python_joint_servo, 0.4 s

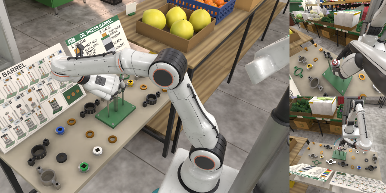R joints -3 26 87 -82 132 140, 537 -160 175, 9 -58 -81, -99 -16 1, 20, tips 21 40 176, 21 97 178, 9 65 88, -15 61 80, -31 60 72. Torso joints 406. Base. Camera 73 635 959, 27 -69 -67, -91 -41 6
arm.servo_j([-0.048, 0.449, 1.522, -1.435, 2.307, 2.441])
arm.gripper.move(0.020)
arm.move_thumb(0.021, 0.040, 0.176)
arm.move_index(0.021, 0.097, 0.178)
arm.move_middle(0.009, 0.065, 0.088)
arm.move_ring(-0.015, 0.061, 0.080)
arm.move_little(-0.031, 0.060, 0.072)
torso.move(0.406)
base.move(0.000, 0.000, 0.000)

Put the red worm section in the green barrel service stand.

arm.servo_j([-0.048, 0.526, 1.599, -1.286, 2.094, 2.655])
arm.gripper.move(0.006)
arm.move_thumb(0.022, 0.057, 0.171)
arm.move_index(0.023, 0.081, 0.174)
arm.move_middle(0.009, 0.064, 0.089)
arm.move_ring(-0.015, 0.061, 0.079)
